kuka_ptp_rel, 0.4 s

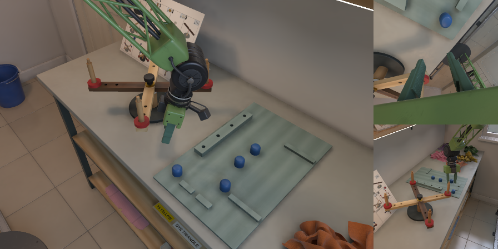R joints 16 40 102 4 54 10, 768 -188 131, -24 13 -96, -49 -87 0, 46. Torso joints 666. Base. Camera 562 -791 773, 30 66 -69, 90 -43 -2

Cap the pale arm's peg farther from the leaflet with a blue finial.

PTP_REL {A1 2.26, A2 0.73, A3 5.60, A4 -2.37, A5 -18.08, A6 9.12}
